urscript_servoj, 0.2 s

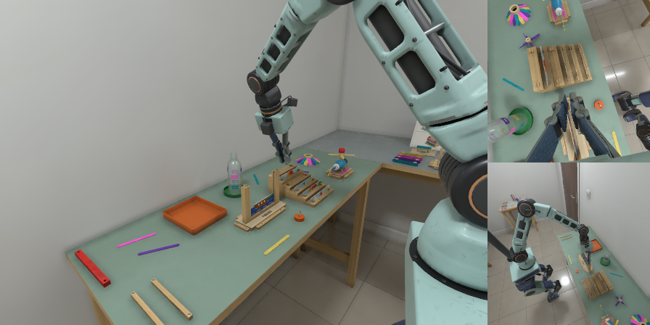R joints -4 30 -36 100 -7 49 -101, 458 -307 188, -8 -39 -92, -98 21 0, 8. Torso joints 338. Base. Camera 161 460 476, 48 -81 -35, -87 -50 -4
servoj([-0.0654, 0.5290, -0.6295, 1.7403, -0.1273, 0.8492, -1.7630])
rq_move(240)
set_torso([0.338])
set_base([0.000, 0.000, 0.0000])

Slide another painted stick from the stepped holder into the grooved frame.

servoj([0.0224, 0.5367, -0.6345, 1.7592, -0.1434, 0.7876, -1.8255])
rq_move(238)
